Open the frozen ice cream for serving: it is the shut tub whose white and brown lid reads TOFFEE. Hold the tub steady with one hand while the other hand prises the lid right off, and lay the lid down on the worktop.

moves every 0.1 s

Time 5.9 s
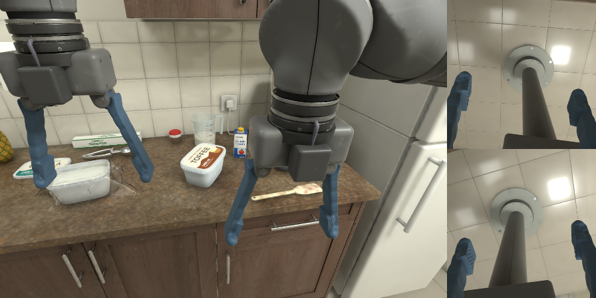C529 R519567306500600500600500508124e602517307 L455552318500600500600500508124e383511283

hold
R499501503 L501502504501501500500
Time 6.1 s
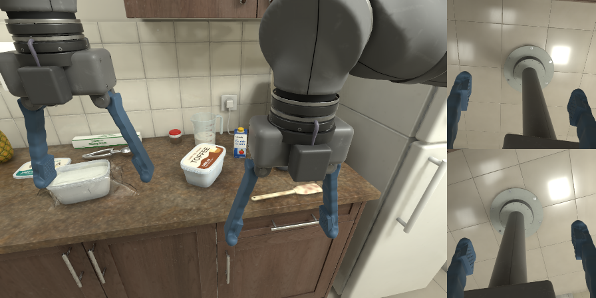C529 R519567306500600500600500508124e602517307 L455552318500600500600500508124e383511283

R497502508 L501506510503502500500
R494505518501501500500 L503514522506503499500
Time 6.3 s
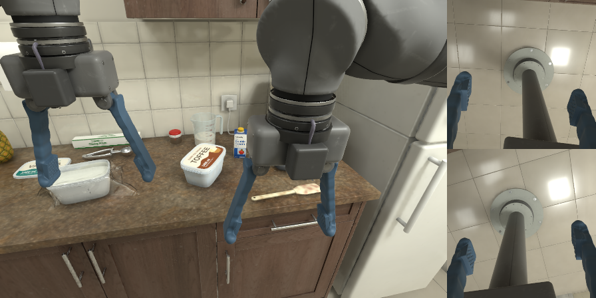C529 R519568308500600500600500508124e601517307 L455553320500600502600500507124e383512283

R490507528 L505521535509505498500
R486509538502502500500 L506527545512506498500
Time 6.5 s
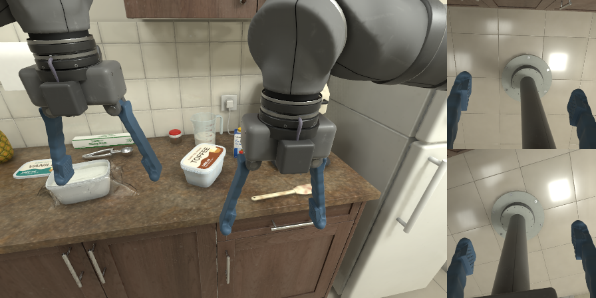C529 R518569312500600501600500507124e600517309 L456556324501600506600499505124e383514285

R483511545503503500500 L507531552514507498500
R482511549504504500500 L507532554515508498500
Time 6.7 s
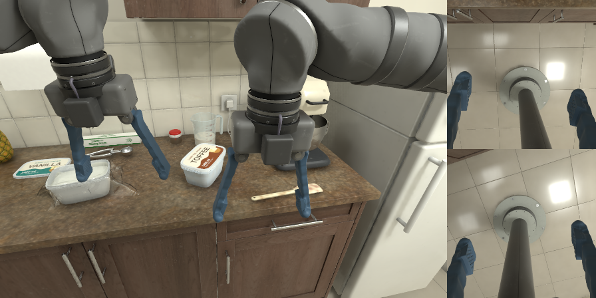C529 R514571321500600502600500505124e597518311 L457562335503599516600497499124e383517288

R482512551504504500500 L508533555516508497500
R482512551505504500500 L508533556516508497500
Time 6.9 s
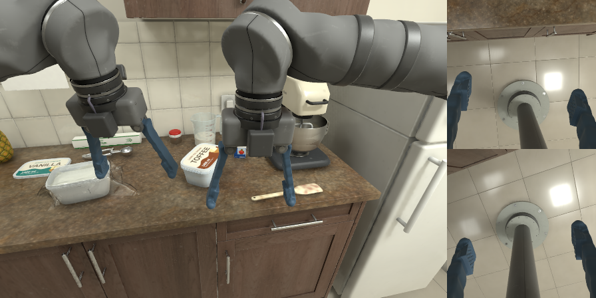C529 R512572328500600503600500503124e593518313 L458567343505597522600496495124e383522291

R482512551505505500500 L508533556516508497500
R482512551506505500500 L508532556516508497500
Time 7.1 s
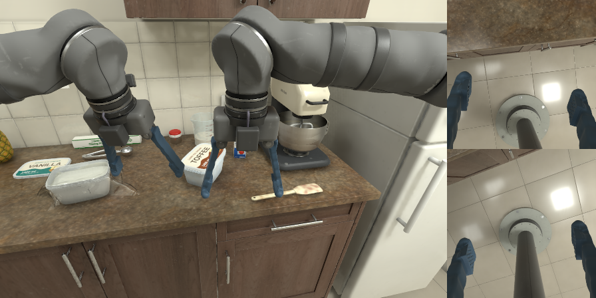C529 R508575339501600506600499500124e589519315 L460574355508594532599495489124e383527293

R481512551506505500500 L508532555516508497500
R481512551506505500500 L508533555516508497500
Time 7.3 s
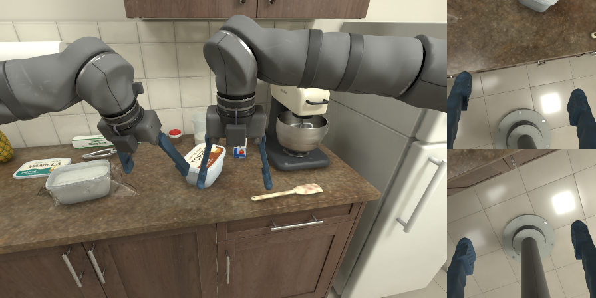C529 R505577348501600509600499496124e584520317 L462580365512591540598495483124e383532296

R481512551506505500500 L509533555516508497500
R482512551506505500500 L509534555516508497500
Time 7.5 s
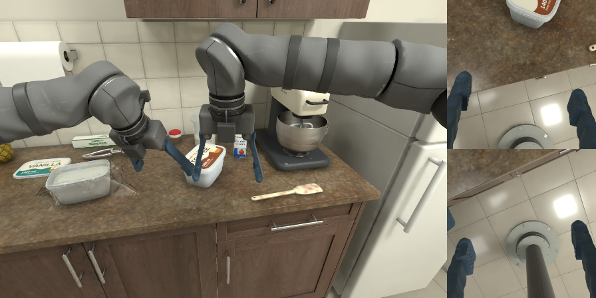C529 R501579357502599512600499493124e579521319 L463585374515587547597495478124e383537298

R482512551506505500500 L509535554516508497500
R482512551506505500500 L508536552516507497500
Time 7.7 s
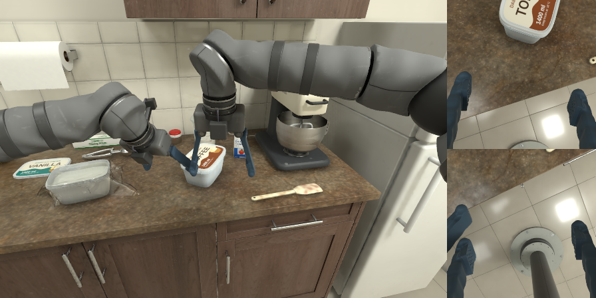C529 R498582366503599515600499490124e573522321 L465592384519582554596496473124e384543301

R481511552506505500500 L508538550517507497500e503544509
R481512551505505500500 L509540548516507498500e505546509
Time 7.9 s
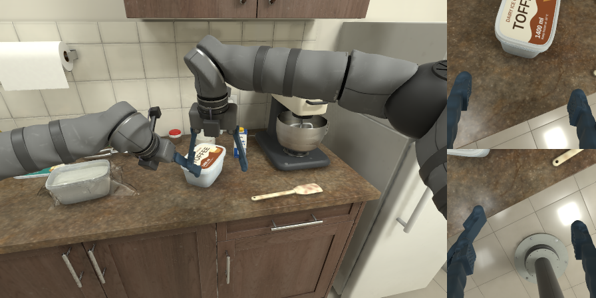C529 R495584375504599517599498487123e567524323 L466598393523576561595497469124e384550302

R481511551505504500500 L510543545515507498500e508546508
R481510549505504501500 L512546540512507499500
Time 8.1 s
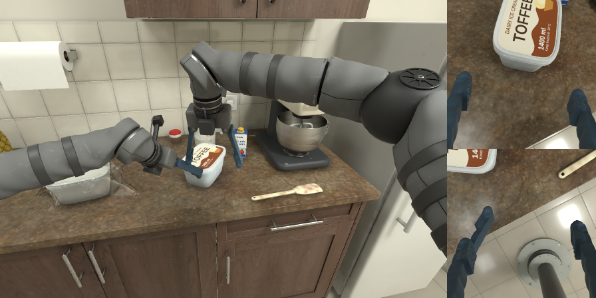C529 R493586384505598518599498485123e560527324 L467605401527571565593497464124e386558304

R480507546505504502500 L514549534510505499500
R484508540504503501500 L509544530508502500500
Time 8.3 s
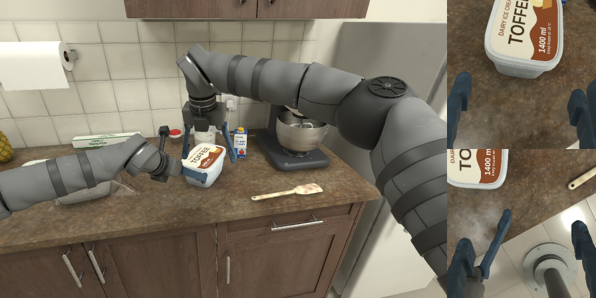C529 R489588392504598520598499483124e552529325 L470614407529568568592499461124e388565306

R488507533504502501500 L507539524
R491506525503502500500 L505530517
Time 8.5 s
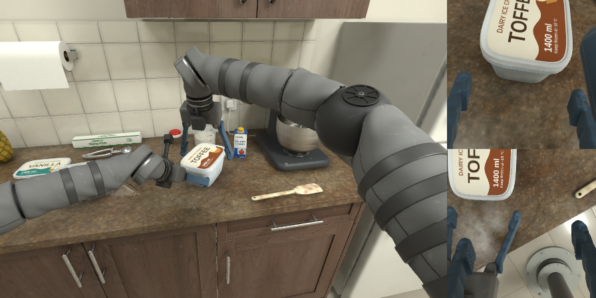C529 R488589397505597522598499482124e545532325 L471621411530566569592499461124e392570307

R493504518 L504522511
R495502511502501500500 L502513506
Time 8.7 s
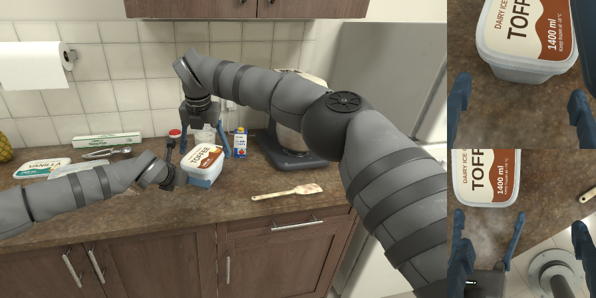C529 R486590400505597522598500480124e540534325 L472624412530566569592500461124e394573308

L500506503
hold
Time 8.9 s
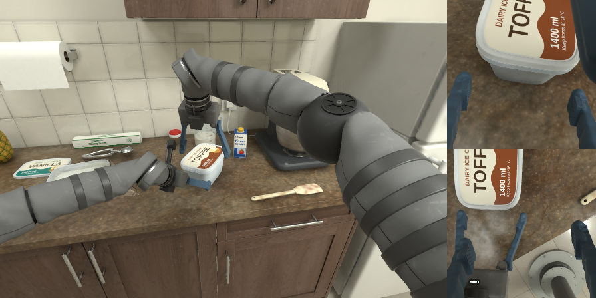C529 R486590401505597523598500480124e539535325 L472625413530566569592500461124e394574308

hold
L500501501
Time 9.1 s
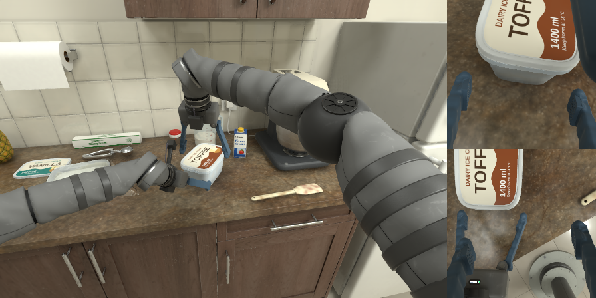C529 R486590401505597524598500480124e539535325 L472625413529566570592500461124e394574308

L502504504
L504507508
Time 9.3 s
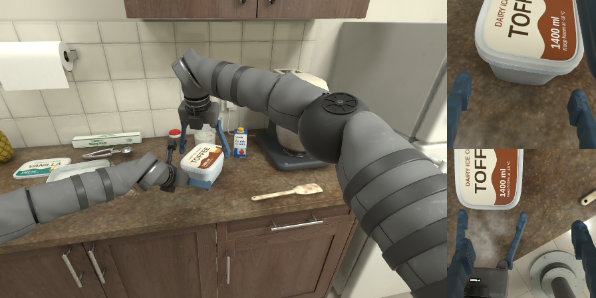C529 R486590401505597524598500480124e539535325 L472626414530566570592500461124e395574309

L506512515e516502508
L508514520e521499511
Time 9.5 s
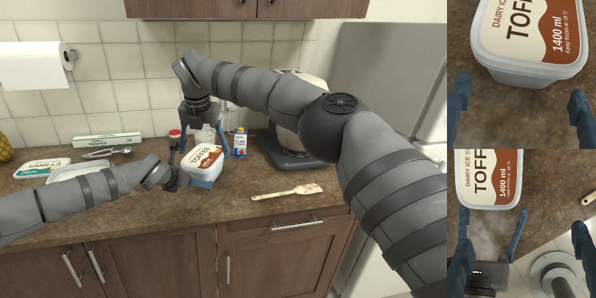C529 R486590401505597524598500480124e539535325 L473629416529566569592500461124e397574310

L509514522
L508511520
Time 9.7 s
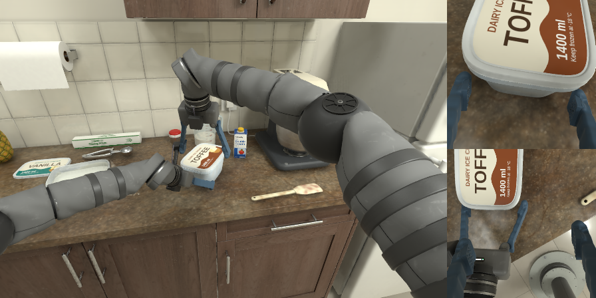C529 R486590401505597524598500480124e539534325 L475631420530566569592500461124e401574312

L506509515
L504506510
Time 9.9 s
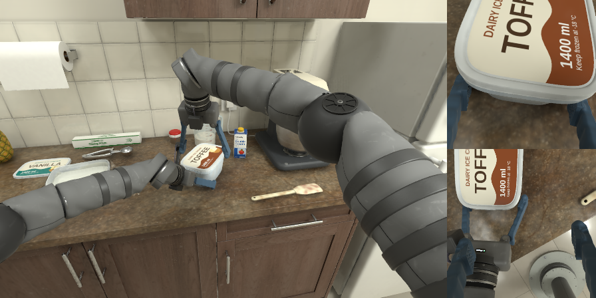C529 R486590401505597524598500480124e539534325 L476632423530566569592500461124e405575313

L502503506
hold
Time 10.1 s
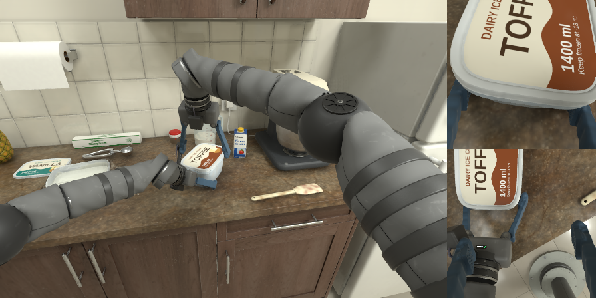C529 R486590401505597524598500480124e539535325 L476633424530566569592500461124e406576314

L500500501
L500500500500500500464
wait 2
